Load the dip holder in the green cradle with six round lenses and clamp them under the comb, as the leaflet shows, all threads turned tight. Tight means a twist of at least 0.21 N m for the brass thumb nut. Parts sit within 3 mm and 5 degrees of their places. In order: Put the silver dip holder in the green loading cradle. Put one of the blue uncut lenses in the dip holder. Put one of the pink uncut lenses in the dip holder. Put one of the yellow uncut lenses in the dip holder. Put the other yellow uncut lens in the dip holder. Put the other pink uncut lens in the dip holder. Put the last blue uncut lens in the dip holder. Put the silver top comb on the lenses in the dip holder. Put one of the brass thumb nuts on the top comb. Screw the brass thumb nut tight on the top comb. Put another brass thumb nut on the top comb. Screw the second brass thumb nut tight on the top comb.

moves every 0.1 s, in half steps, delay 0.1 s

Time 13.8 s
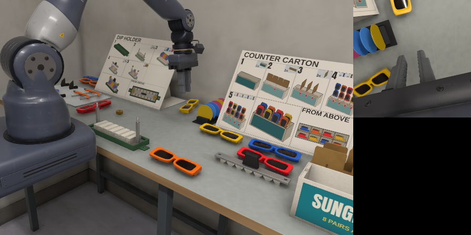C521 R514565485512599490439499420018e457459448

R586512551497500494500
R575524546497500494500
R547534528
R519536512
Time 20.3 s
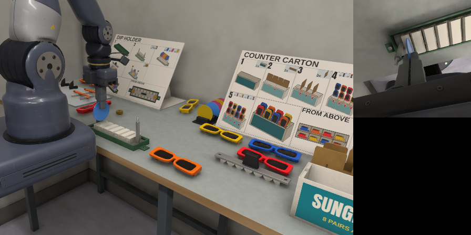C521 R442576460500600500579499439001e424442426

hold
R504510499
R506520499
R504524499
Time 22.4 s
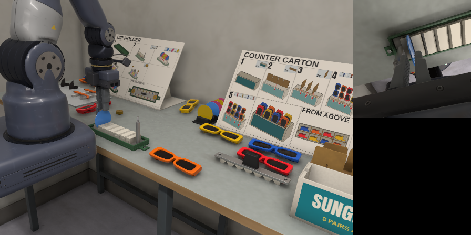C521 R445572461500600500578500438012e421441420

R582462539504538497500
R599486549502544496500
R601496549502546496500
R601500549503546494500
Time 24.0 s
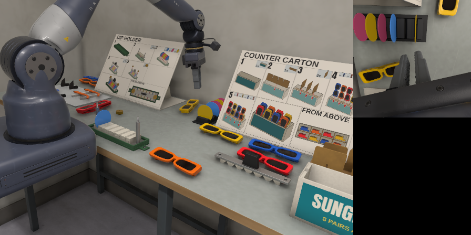C521 R527565500516598492459499409012e465469456

R576524536497536494500
R548534522499522496500
R521536509500510498500
R504522502
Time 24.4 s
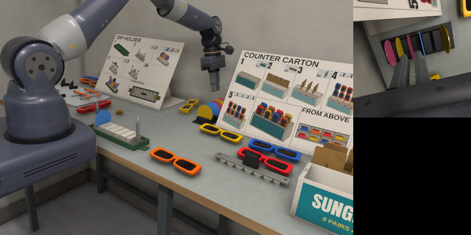C521 R541571507516598486440498420012e473483463

R500506500502500498500
hold
hold
hold
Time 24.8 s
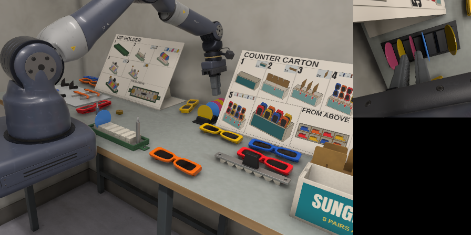C521 R541573507517598487440500420012e473483463

hold
R498498498
R496498498
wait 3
R498512498
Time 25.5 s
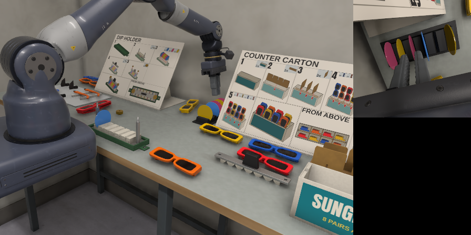C521 R541573507517598487440500420012e473482463

R498528498
R498544498
R500546498
R498538498
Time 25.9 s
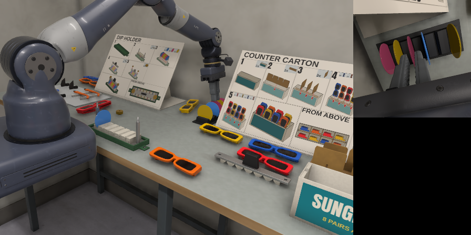C521 R541581507517598487440499420012e475486464

R498522498
R498510500
hold
hold
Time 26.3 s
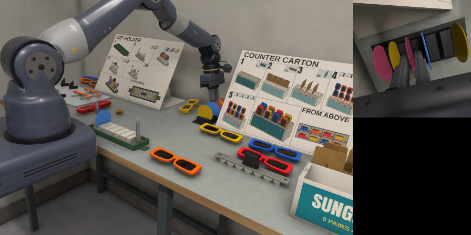C521 R541585507517598487440500420012e475487465

R500498498
hold
hold
R498498498500500500488
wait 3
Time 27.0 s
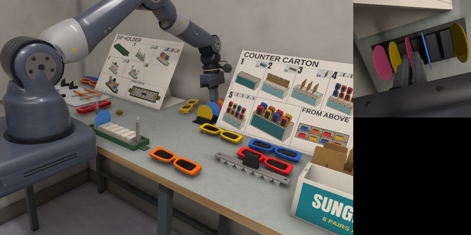C521 R541585507517598487440500420001e475487465

R500490498
R500472498
R498446498
R498418498
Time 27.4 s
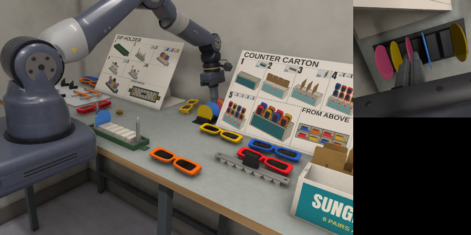C521 R541581507517598487440499420001e474485464

R493402495500496500500
R481398490500490502500
R460410479502482502500
R436436464501470504500
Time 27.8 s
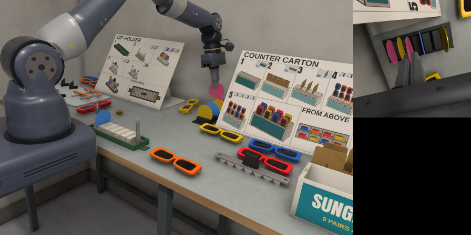C521 R538560505517598488444500417001e467472458

R417464453501460504500
R410484450503456506500
R408496450503456506500
R408500448501456506500
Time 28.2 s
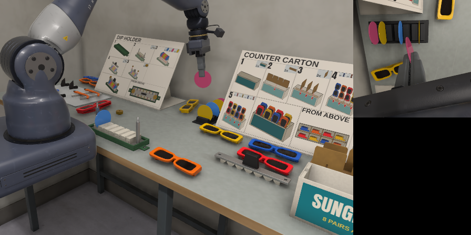C521 R520554496516599495471500404001e454456446

R406498448499454508500
R408498448499454508500
R406500446499454506500
R408500446499456506500
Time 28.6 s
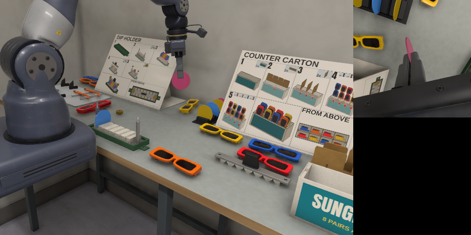C521 R500554485512599500506500400001e440447435

R408500448499456508500
R406498448497456508500
R408498448497456506500
R406500446497456506500
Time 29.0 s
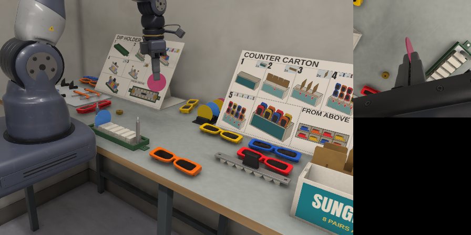C521 R479554473507600502538500408001e428442423

R406500446495454507500
R408500446495454507500
R414514449495458505500
R419538453496462503500
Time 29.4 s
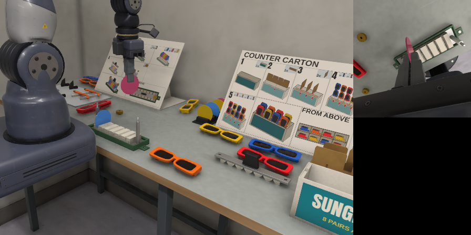C521 R459554462502600502567500426001e416441411

R440564466496472503500
R468584480498484504500
R491580493500494502500
R498562498
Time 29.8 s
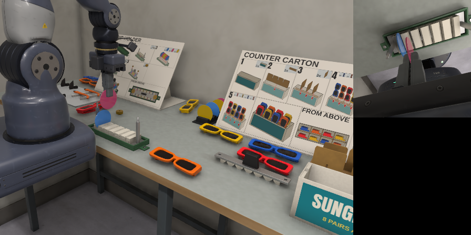C521 R448569455500600499579500439001e422441419

R500534500500500500500
hold
R500502500
hold
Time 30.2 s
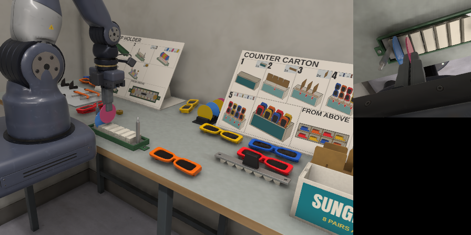C521 R448576455500600499580500439001e425442424

hold
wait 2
R502500500
hold
hold
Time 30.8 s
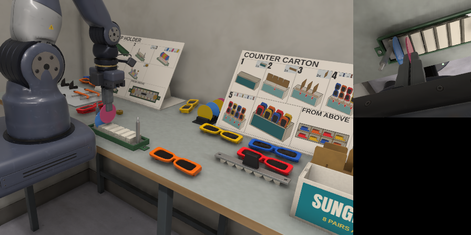C521 R448576456500600499580500439001e426442425

hold
R502510500
R500520500
R500522498
R500520498
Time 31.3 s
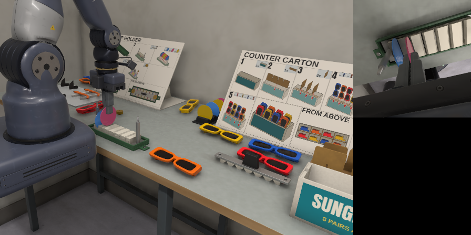C521 R448579456500600499580500439001e428443429

R500520500
R502520498
R502512498
hold
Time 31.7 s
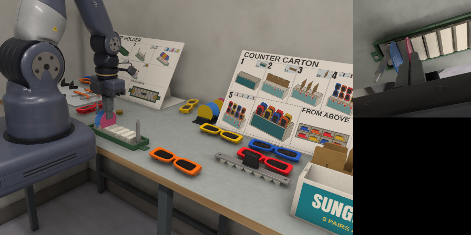C521 R448583456500600500579500439001e432445433

hold
R500500498500500500511
hold
hold
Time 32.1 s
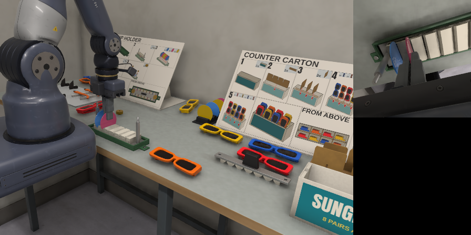C521 R448583456500600500579500439010e432445433

hold
R500496500
R500478500
R502458500
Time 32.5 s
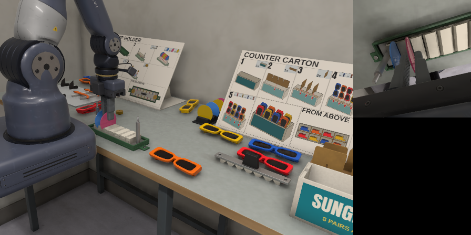C521 R448581456500600499579500439012e430444431

R512430504500506500500
R529414512502516498500
R557434525502532496500
R588466539504548497500
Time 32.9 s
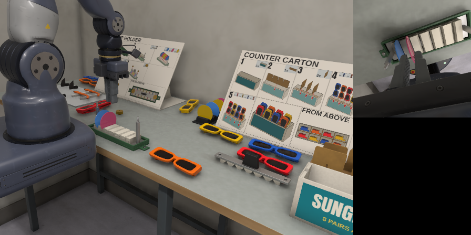C521 R454566459501600501571500430012e421441418

R605488548505556495500
R605498548503558492500
R607500548503558492500
R605500546503558492500
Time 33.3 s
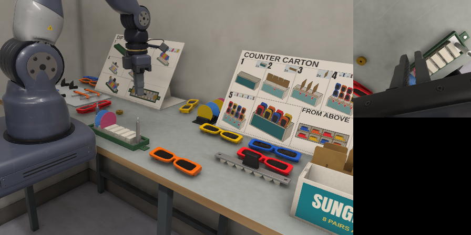C521 R477565469506600502535499407012e433444428

R605500546503558490500
R605500546501556490500
R603500544501556492500
R601500543501558492500
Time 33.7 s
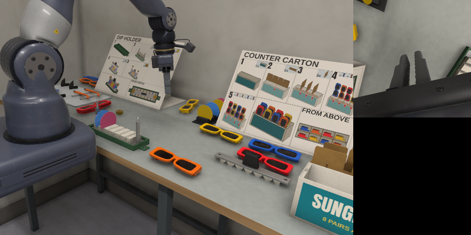C521 R500565479512599498493499400012e446450438

R603500544499558490500
R601502543497556492500
R594512540497554492500
R582524535497548494500
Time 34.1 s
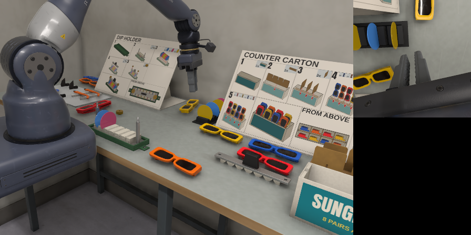C521 R522566488516598490452499412012e460461449

R552534521499530496500
R523538509501512496500
R504522501
R498508500
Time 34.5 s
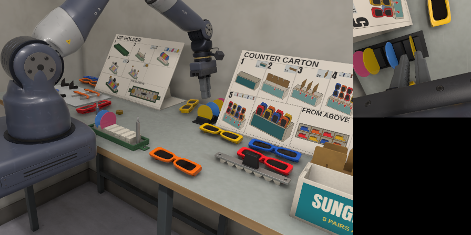C521 R529573491517598487440499420012e466468454

R498500500500500500500
hold
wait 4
R498496498
hold
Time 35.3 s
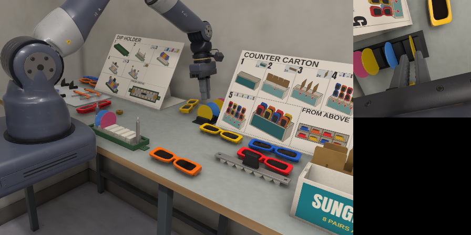C521 R529573491517598487440499420012e466468454

hold
hold
R499514496
R499530496
R498542498
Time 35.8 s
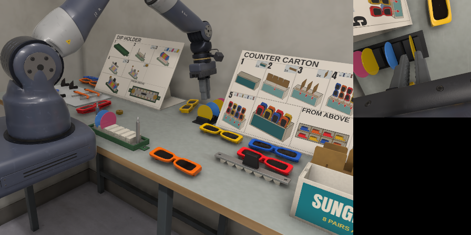C521 R529575491517598487440499420012e467469455

R498548498
R498538498
R498524498
R500510498
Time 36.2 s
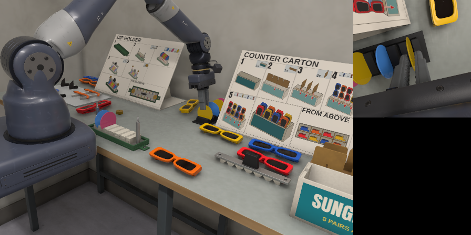C521 R529584491516598486440499420012e469473457

hold
hold
hold
R498498500500500500488
hold
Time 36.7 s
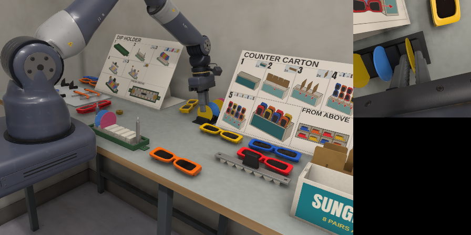C521 R529585491517598487440499420011e470473457

hold
hold
hold
hold
R498488498
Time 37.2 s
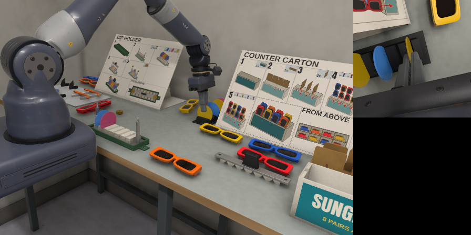C521 R529585491517598486440499420001e470473457

R498472498
R500446498
R500418498
R491400495502494500500
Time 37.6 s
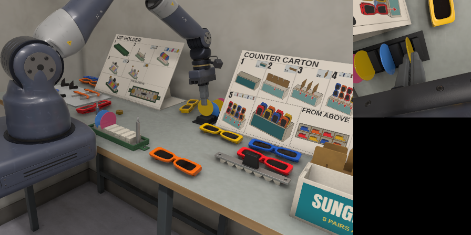C521 R529574491517598487440499420001e466468454

R477398487502488502500
R457412476501476504500
R432440465501460504500
R415466455503448506500
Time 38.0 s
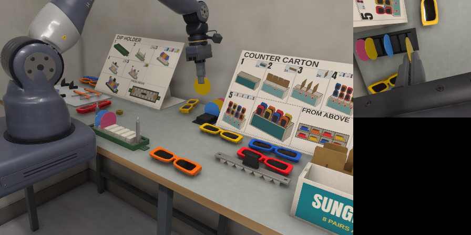C521 R520555486517598491456499410001e454456444

R408486450503444506500
R404498449501444508500
R403500451499444508500
R404500449499442508500
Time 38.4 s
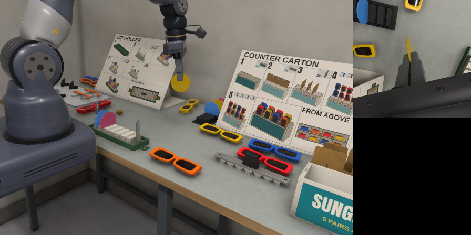C521 R499554476513599499497499400001e440446432

R402500447499442508500
R404500449499444510500
R404498447497442510500
R404500447495442507500
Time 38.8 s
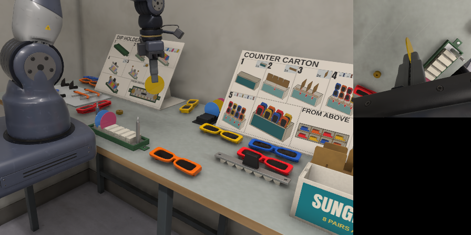C521 R478554465507600503540500408001e426442420

R402500447495444507500
R406514450495446507500
R417536453495450505500
R438562466495462505500
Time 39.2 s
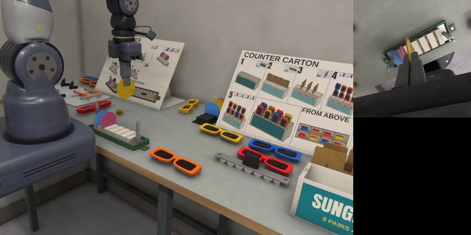C521 R458558454502600501573499431001e415441410

R466584482498478504500
R487584492
R498562498498498500500
R500536498
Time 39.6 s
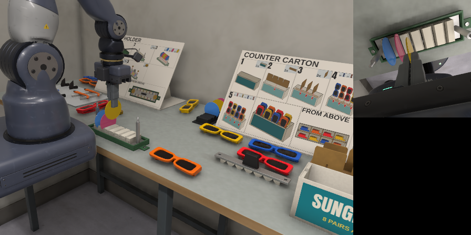C521 R453574452500600499580499439001e425442422

R500512500
hold
hold
hold
